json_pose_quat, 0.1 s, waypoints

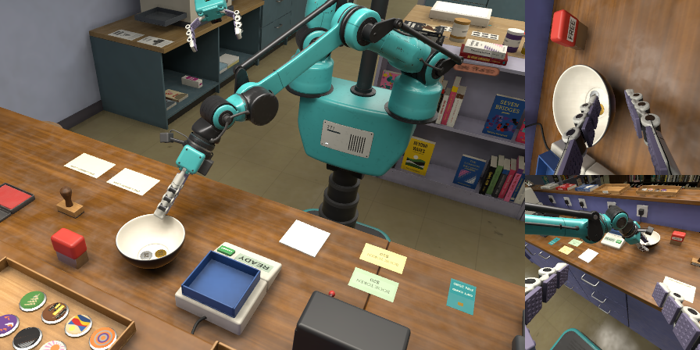R 403 -336 1240, 70 53 -47, 43 -85 -31, 116. L 795 -244 980, 55 -26 -79, -81 -38 -44, 39. Camera 1421 287 1651, -74 -34 -58, -44 90 5
{"right": {"position": [0.403, -0.336, 1.240], "rotation": [0.249, -0.850, -0.123, -0.448], "gripper": 0.116}, "left": {"position": [0.795, -0.244, 0.980], "rotation": [0.061, -0.769, 0.553, -0.316], "gripper": 0.039}}

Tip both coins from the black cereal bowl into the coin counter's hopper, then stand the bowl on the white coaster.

{"right": {"position": [0.402, -0.335, 1.241], "rotation": [0.249, -0.849, -0.124, -0.448]}, "left": {"position": [0.809, -0.250, 0.959], "rotation": [0.060, -0.765, 0.554, -0.321], "gripper": 0.038}}
